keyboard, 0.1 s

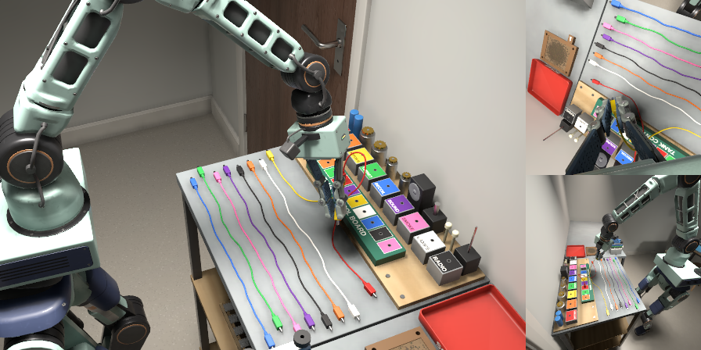R 139 867 864, 24 94 -26, -86 33 40, 11. Base. Camera 1009, 0 67 74, 100 0 0

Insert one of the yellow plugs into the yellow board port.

> a5 f1 w9 i3 e3 l1 x11
